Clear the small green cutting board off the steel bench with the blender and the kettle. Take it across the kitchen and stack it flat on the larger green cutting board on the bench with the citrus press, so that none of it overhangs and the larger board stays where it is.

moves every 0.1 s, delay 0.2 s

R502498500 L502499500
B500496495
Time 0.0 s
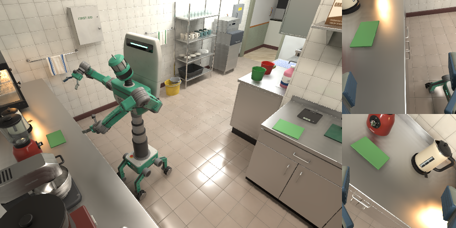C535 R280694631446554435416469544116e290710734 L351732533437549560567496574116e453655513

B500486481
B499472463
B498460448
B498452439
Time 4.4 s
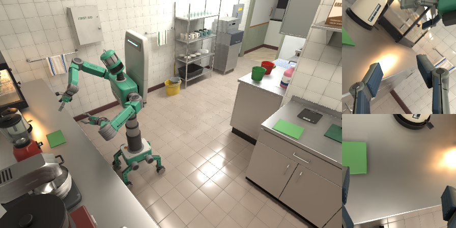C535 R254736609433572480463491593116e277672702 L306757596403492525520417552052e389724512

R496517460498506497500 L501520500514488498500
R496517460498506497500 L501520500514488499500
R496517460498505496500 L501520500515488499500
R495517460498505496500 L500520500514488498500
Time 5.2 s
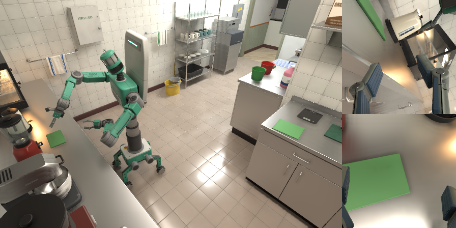C535 R250752573439579489480498598116e285691665 L306776595401495485503401516052e383753525

R497508479499503499500 L500512501509492499500
R497503489498501499500 L500507501505496499500
R499500497
hold
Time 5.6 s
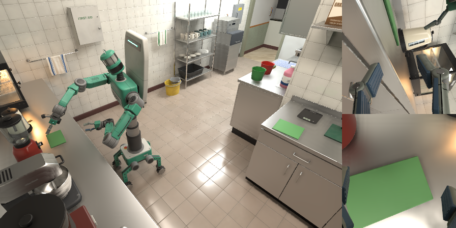C535 R249758561442581493485499599116e296702650 L306782595404500472500400501052e383763532

hold
L501498502
hold
hold
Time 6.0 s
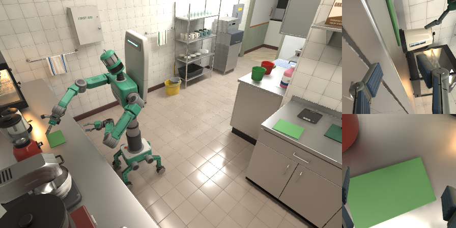C535 R249758561442581491485500599116e297703649 L306783595404500472500400500052e383764532

R500496504 L500498503
L501497503
R500497504
R501498503
hold
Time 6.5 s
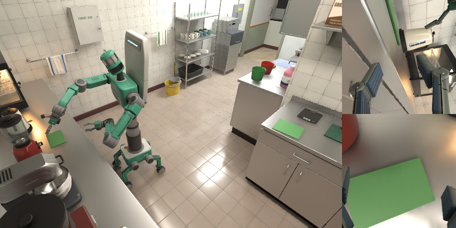C535 R248758561442581491485500599116e296703649 L306783595404500472500400500052e382764532

hold
R500509504 L499499501
R499520506 L499501501
R498532508 L499502501
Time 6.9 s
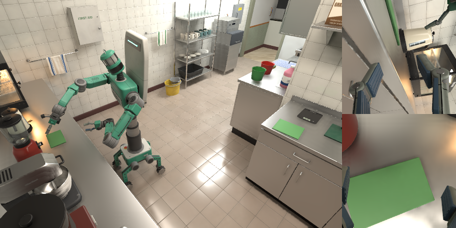C535 R248758562442581491485500599116e296703650 L306782595404500472500400500052e383764532

R498538509500501500500 L499502501
R498536508 L499502500500499500500
R499529507 L499502500
R500521505 L499501501
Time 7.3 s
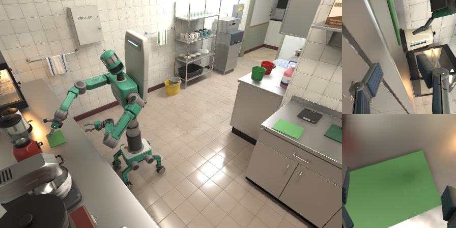C535 R247772564442581492486500599116e294708651 L305784595404500472500400500052e383764533

R500515504 L499501501
R501512502 L499501501
R501510503500499500500
R504506505500495500500 L500499501
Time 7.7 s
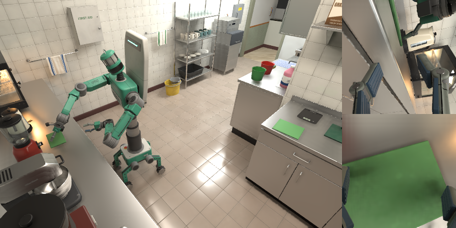C535 R247782565442581492486500599116e294714651 L305785594404500471500400500052e382765533

R508507507501490499500
R512507510501485499500
R515507513501482499500
R517507514501480499500
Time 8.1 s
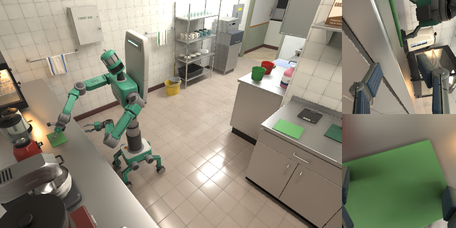C535 R249782566442580486477500597116e291713653 L305785594404500471500400500052e382765533

R518507514501480499500
R518507513501480499500
R519507513501480499500
R519507513501480499500
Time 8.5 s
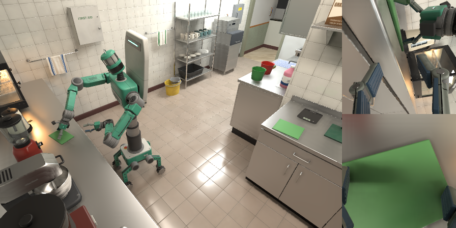C535 R255782571448580471452500588116e282707664 L305785595404500471500400500052e383765533

R519507513501480499500e487501522 L500499501
R519507513502480499500
R520507513502480499500
R520507513501479499500
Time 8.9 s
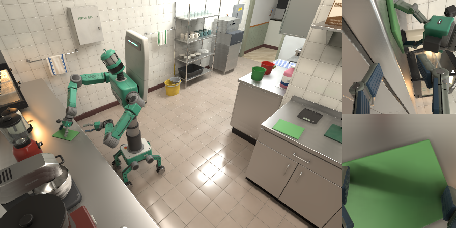C535 R262782575457580458430500571116e276704674 L305785594404500471500400500052e383765533

R521507513501479499500
R521507512501480499500
R522507512501480500500
R522506512501480500500
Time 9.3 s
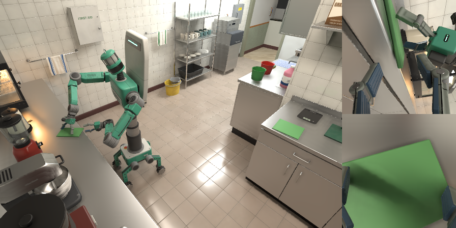C535 R270782580471580448413500548116e273702682 L304785595404500471500400500052e383765533

R521506513501481500500
R518506511501485500500
R513506508501489500500
R509506505502493500500
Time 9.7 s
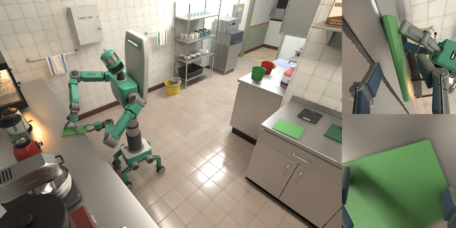C535 R277782584485580442403500524116e271699688 L304785595404500471500400500052e383765533

hold
hold
R502506502501499500497
hold
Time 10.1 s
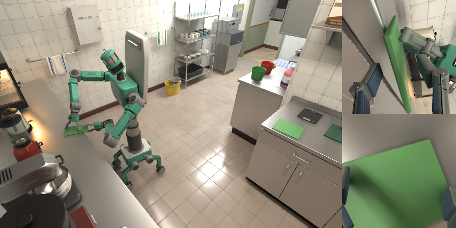C535 R280782585490581442401500517116e270698690 L304785595404500471500400500052e383765533

hold
hold
hold
L500500499
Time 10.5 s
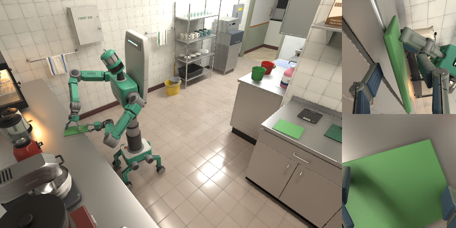C535 R280782585490581442401500517115e270698690 L304785595404500471500400500052e383765533

hold
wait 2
L499498502
L498497503500500500460
L498497503500500500460
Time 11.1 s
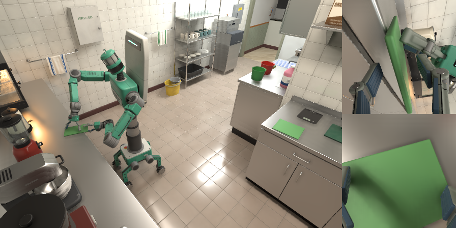C535 R280782585490581442401500517115e270698690 L304785594404500471500400500052e383765533

L500498502500500500460
L500499501500500501460
L500499500500500501473
L500499500500500500500
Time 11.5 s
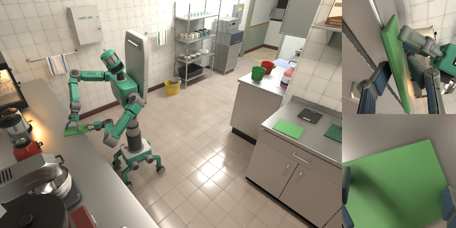C535 R280782585490581442401500517115e270698690 L304785595404500471500400500014e382765534

hold
hold
hold
hold
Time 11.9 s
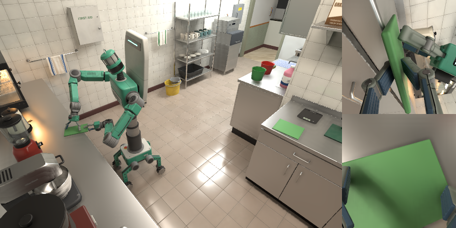C535 R280782585490581442401500517115e270698690 L304785595404500471500400500010e382765534

R502505501 L501498500
R502494501 L501493500
R501481501 L501486500
R500462501500500500500 L501480500
R499450502500502500503 L501478501
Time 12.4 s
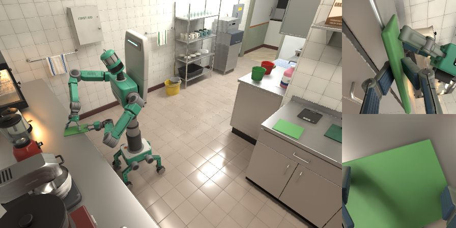C535 R280782586490581442401500517113e271697690 L304785595404500471500400500010e382765534

R495446503499506501500 L501478500
R491447504499510501500 L500478498
R486447505499513500500 L498478495500499501500
R483448505499515500500 L497477493500498502500
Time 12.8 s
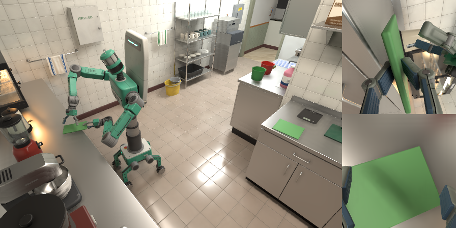C535 R279764586488581442402500521113e273685694 L304777595404501471499400500010e381761532

R482449506499517501500 L497477491499497502500
R483449506499517501500 L496477490499497501500
R483450506499517501500 L497479490500497501500
R484453506499515501500 L497480491500497501500
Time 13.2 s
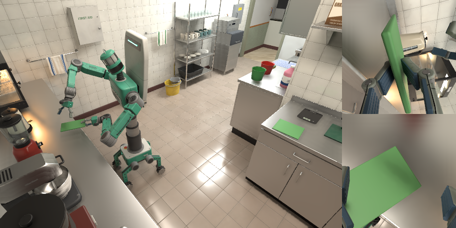C535 R271742588475580445409500541116e277673698 L302768592405500468500400500010e380757530

R487462504500512500500 L498484493
R491473503500509500500e504494498 L498488495500499501500
R496486502 L499493497500499501500
hold
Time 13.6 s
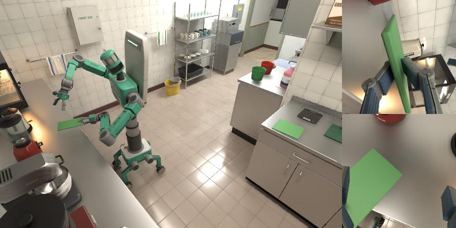C535 R265723590464579451420500559116e282664700 L301760588406500465500400500010e379753528

hold
R501498501
hold
hold
